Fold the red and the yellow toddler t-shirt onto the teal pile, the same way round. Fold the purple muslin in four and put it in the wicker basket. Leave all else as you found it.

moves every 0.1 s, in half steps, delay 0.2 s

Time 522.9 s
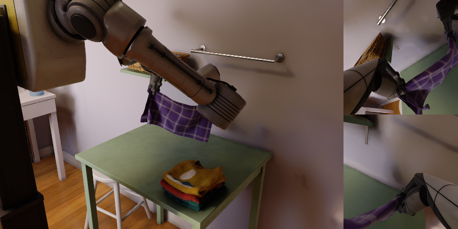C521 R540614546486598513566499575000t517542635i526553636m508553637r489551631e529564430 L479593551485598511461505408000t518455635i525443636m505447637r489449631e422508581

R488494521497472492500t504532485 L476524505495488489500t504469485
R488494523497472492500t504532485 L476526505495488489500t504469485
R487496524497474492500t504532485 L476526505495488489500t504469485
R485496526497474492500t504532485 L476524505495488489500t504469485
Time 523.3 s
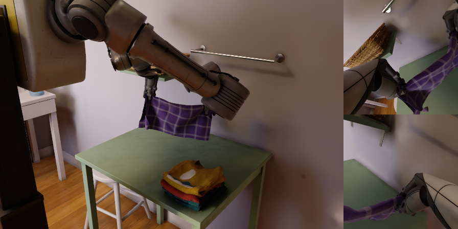C521 R539614549490599508552498586000t517542635i526553635m508553637r489551631e532559434 L475598552492599507469504405000t518455635i525443636m505447637r489449631e417513584

R487496526495474492500t504532485e512472537 L479524506495488489500t504469485
R487496526495474492500t504532485e512470537 L481524506495490489500t504469485e467538510
R487496524497474492500t504532485 L482524504495490489500t504469485
R486496522497478494500t504532485 L484520504497490490500t504469485
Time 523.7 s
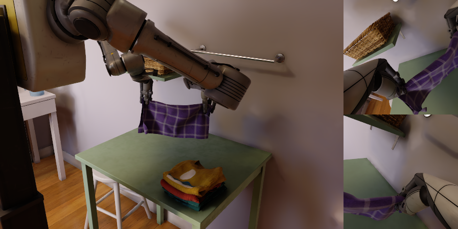C521 R537614555494600504534499594000t517543635i526553635m508553637r489551631e535555440 L471603553500600503478503402000t518455635i525443636m505447637r489449631e411519587

R488496517497482494500t504532485 L486516504497492492500t504469485
R491498513498486496500t504532485 L490510503497494494500t504469485
R495496509500490498500t504532485 L494506501498496496500t504469485
R496496502t504532485 L496502500t504469485
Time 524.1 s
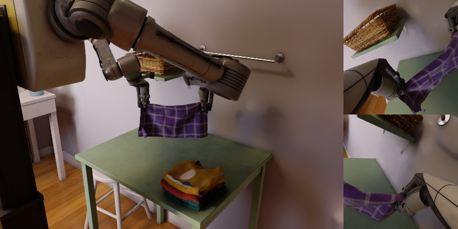C521 R535614560499600500516500599000t517543635i526553636m508554637r489551631e536550446 L469608554507600500485501401000t518454635i525443636m505447637r489449631e405526588

Rt504532485 Lt504469485
Rt504532485 Lt504469485
Rt504532485 Lt504469485
Rt504532485 Lt504469485
Rt504532485 Lt504469485
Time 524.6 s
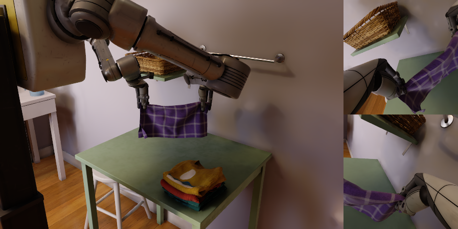C521 R535613561500600500513500599000t517543635i526553636m508554637r489551631e536549448 L468609554508600499487500401000t518454635i525443636m505447637r489449631e404527589

Rt504532485 Lt504469485
Rt504532485 Lt504469485
R496500500t504532485 L496500500t504469485
R493502507500498498500t504532485 L495504507500504500500t504469485
R491504513500496498500t504532485 L489510513500510502500t504469485
R488508521500494500500t504532485 L484518520502514504500t504469485
R485510524500494500500t504532485 L480522522502518504500t504469485
R485512524500494500500t504532485 L481522524500518504500t504469485
